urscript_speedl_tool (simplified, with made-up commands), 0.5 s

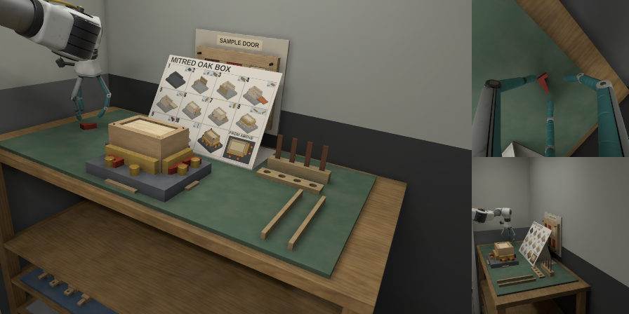R -489 389 1231, -14 98 15, 29 -11 95, 67, tips 0 -40 199, 35 20 199, -34 20 200. Base. Camera 456, 3 39 92, 100 -8 0

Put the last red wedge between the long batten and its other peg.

speedl(in_tool([-0.004, -0.002, 0.065, 0.00, 0.00, 0.02]), a=5)
rq_move(157)
set_thumb([0.000, 0.000, 0.000])
set_index([0.000, 0.000, 0.000])
set_middle([0.000, 0.000, 0.000])
set_base([0.000, 0.000, 0.000])
